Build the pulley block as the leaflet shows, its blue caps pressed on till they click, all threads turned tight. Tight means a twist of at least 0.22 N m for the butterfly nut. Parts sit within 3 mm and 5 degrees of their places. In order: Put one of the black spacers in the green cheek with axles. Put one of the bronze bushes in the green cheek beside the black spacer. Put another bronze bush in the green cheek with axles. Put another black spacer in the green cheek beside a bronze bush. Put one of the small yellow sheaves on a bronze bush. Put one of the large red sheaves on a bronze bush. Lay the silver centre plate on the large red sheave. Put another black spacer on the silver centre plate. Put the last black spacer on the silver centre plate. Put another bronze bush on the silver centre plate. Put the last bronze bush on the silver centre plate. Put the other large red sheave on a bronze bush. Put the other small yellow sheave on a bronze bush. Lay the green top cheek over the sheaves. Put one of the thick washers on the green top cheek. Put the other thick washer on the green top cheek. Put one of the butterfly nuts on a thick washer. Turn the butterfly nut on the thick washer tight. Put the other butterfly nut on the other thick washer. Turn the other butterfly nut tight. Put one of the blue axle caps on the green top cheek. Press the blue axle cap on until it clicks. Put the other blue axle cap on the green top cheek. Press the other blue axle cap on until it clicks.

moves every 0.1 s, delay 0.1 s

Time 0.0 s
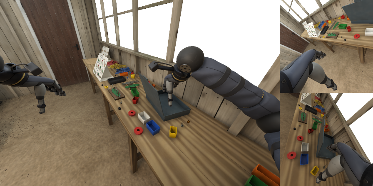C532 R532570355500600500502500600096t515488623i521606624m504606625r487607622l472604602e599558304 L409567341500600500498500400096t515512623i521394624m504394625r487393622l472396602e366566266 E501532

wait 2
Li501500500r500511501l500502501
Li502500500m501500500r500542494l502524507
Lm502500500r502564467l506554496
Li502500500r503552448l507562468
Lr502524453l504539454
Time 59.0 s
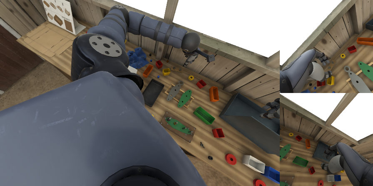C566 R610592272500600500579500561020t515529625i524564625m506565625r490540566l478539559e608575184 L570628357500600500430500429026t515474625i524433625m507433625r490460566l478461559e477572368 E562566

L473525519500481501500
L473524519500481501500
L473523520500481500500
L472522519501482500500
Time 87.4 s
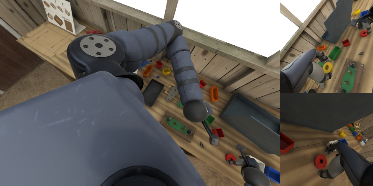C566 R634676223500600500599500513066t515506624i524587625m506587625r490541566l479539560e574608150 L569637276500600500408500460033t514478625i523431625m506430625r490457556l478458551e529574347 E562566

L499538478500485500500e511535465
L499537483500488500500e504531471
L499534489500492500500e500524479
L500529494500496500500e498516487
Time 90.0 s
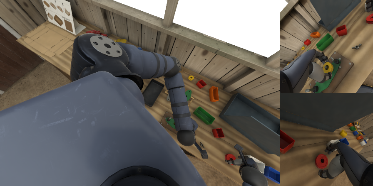C566 R635679223500600500599500513066t515506624i524587625m506587625r490541566l479539560e574608151 L570672266498600500421498439033t514478625i524431625m506430626r490457556l478458551e533599325 E562566

R499510500e498503503 L500506500
L499506500
L499505500
R500500500 L500505500
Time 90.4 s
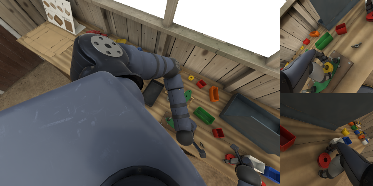C566 R635683223500600500599500513066t515506624i524587625m506587625r490541566l479539560e573610152 L570675266498600500421498439033t514478625i524431625m506430626r490457556l478458551e532600325 E562566

L500503500
hold
hold
hold
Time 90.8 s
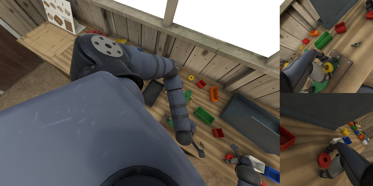C566 R635683223500600500599500513066t515506624i524587625m506587625r490541566l479539560e573610152 L570676266498600500421498439033t514478625i524431625m506430626r490457556l478458551e531600324 E562566

hold
hold
L500502500
L500504500
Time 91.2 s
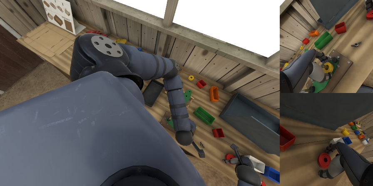C566 R635683223500600500599500513066t515506624i524587625m506587625r490541566l479539560e573610152 L570676266498600500421498439033t514478625i524431625m506430626r490457556l478458551e531600324 E562566

L500504500
L500503499
hold
L499501500t503485497
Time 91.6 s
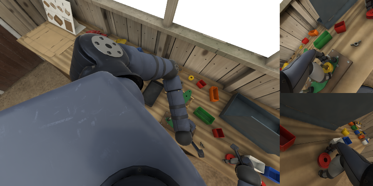C566 R635683223500600500599500513066t515506624i524587625m506587625r490541566l479539560e573610152 L570678266498600500421498439033t514478625i524431625m506430626r490457556l478458551e531601324 E562566

hold
hold
hold
Rt500506500i499494500m500495500 Lt500492499i500503500m500504499
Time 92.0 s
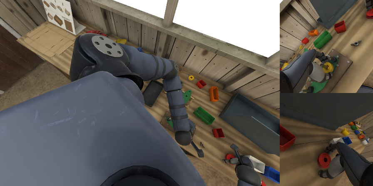C566 R635683223500600500599500513066t515506624i524587625m506587625r490541566l479539560e573610152 L570678266498600500421498439033t515478625i524431625m506430626r490457556l478458551e531601324 E562566

Lt499500500i500501500m500500501
Rt500506500m500495500 Lt500501500i500499500m500498500
Rt500505500i500495500m500495500 Lt500502500i500497500m500497500
Rt500504500i500495500m500495500 Lt500503500i500496500m500496500
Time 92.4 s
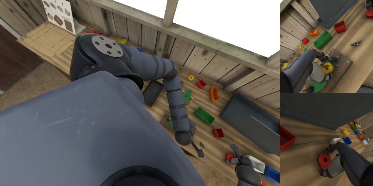C566 R635683223500600500599500513055t515512624i523582625m506582626r490541566l479539560e573610152 L570678266498600500421498439036t515480625i524430625m506428626r490457556l478458551e531601324 E562566

Rt500504500i500499500m500495500 Lt500507500i500492500m500492500r500501502l500501501
Rt500499500m500499500 Lt500514499i500485500m500484499r500500504l501502505
Rt500505500i500498500m500498499l500500499 Lt500515499i500484500m500484499r500501504l500501504
Rt501511499i500494500m500495499r500500497l500500497 Lr500503504l501502504
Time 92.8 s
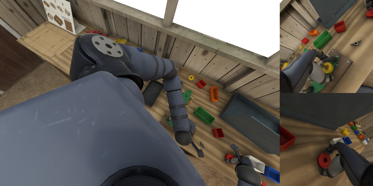C566 R635683223500600500599500513052t515513624i523580625m506579626r490541566l479539560e573610152 L570678266498600500421498439058t515489625i524418626m506416626r490457559l478460553e531601324 E562566

Rt501515498i500492499m500493498l501500497 Lr500503504l500501504
Rr500500497 Lr500501504l501501504
Rt501515498i499492499m500492498r500500497l501501498 Lr500499503l500499503
Rl501500498 L500494500r500500502l500500502
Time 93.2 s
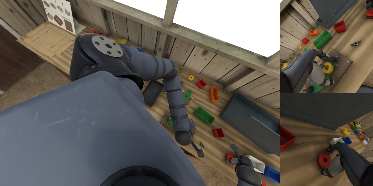C566 R635683223500600500599500513049t515515624i524579625m506578625r490540563l479539557e573610152 L570678266498600500421498439073t514497624i524410625m506409625r490460564l479461558e531601324 E562566

Rr500500497l500500498 L500484500r500500502l500500501
R500494500r500500497l500500498 L500475500e506489507
R500484500 L500470500e507487507
R496475504500498499500r500501497l500501498 L501467502500501500500e506485509
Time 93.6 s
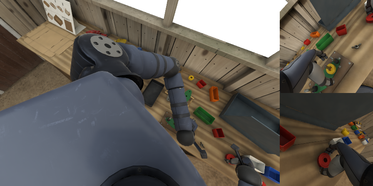C566 R634682223499600500599501513049t515515624i524579625m506578625r490540559l479540554e573610152 L570671266498600499421498439073t514498624i524410625m506409625r490460566l478461559e532599325 E562566

R486471510500495499500 L502466505500502500500e505483512
R476473516500492500500 L506466511500506500500e504477518
R467477522500488500500r499501499l500501499 L511466520500511500500e500470527
R462481527500486500500 L516468528500514500500e495464534
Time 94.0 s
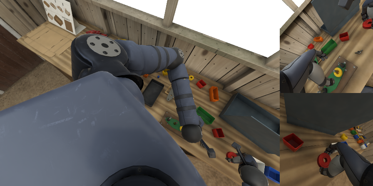C566 R625670230501600500597499525049t515515624i524579625m506578625r490541557l478541552e574607149 L573654271498600500415498447073t514498624i524410625m506409625r490460566l478461559e534588335 E562566

R459483528500485501500 L519471533500517500500e489462537
R458483529500484501500m500493499r500502499 L520473535500518500500e483461538
R458483529500484500500 L520474536500519500500e479462535
R458484529500484500500 L520477536500519500500e477463531
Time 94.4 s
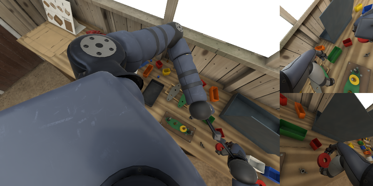C566 R610663240500600500590500544049t515515624i524579625m506578625r490543556l478541551e574608149 L580644283498600500406498467073t514498624i524410625m506409625r490460566l478461559e530575346 E562566

R457485528501483501500 L519480537499519500500
R458486528501483500500 L518484539499518499500
R457488528500483500500 L516491541500518499500
R456489529500483500500 L511503543500519499500
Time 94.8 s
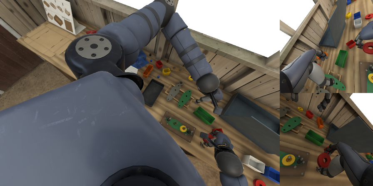C566 R592657253501600500576499565049t515515624i524579625m506578625r490543556l478541551e573611154 L588636300499600500400499494073t514498624i524410625m506409625r490460566l478461559e519561358 E562566

R456491529500483501500e502510523 L505516544500519499500e478487512
R456494528500483501500e502509525 L495526542500518500500
R457495527500483500500 L485530536499518500500
R459498525500484500500 L477531530499518499500
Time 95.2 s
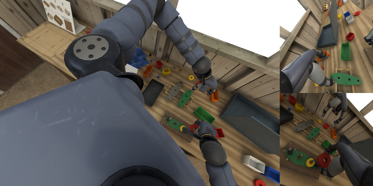C566 R572654265500600500557500582049t515515624i524579625m506578625r490543556l478541551e574615164 L589644318499600501402499522073t514498624i524410625m506409625r490460566l478461559e510555364 E562566

R463502523500485500500 L472531525500519499500e490497504
R472506517500489501500 L474527518500516500500e502489500
R485506509501494501500 L483518512500511500500e510485497
R495506503 L492511507501506499500e496506501
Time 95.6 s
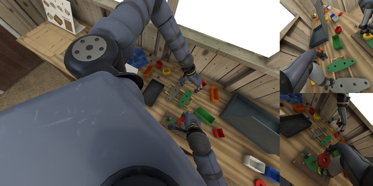C566 R559655273500600500541500591049t515515624i524579625m506578625r490543556l478541551e572619173 L578655327500600500411500545073t514498624i524410625m506409625r490460566l478461559e507552365 E562566

R498506500500499500500 L492509505501505500500e472530508
R497506501500499500500 L487510506500506501500e468531508
R496505503500499500500 L487508508499506500500e477521504
R497507502500499500500 L489510507499506499500e481519502
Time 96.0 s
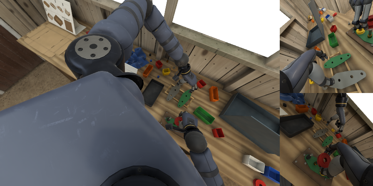C566 R558658274500600500539500592049t515515624i524579625m506578625r490543556l478541551e571620175 L574660331500600500414499552073t514498624i524410625m506409625r490460566l478461559e500559367 E562566

R499504500 L487517508500508499500e479526500
L483526510500510500500
L484528509500509500500
L490525506500506500500
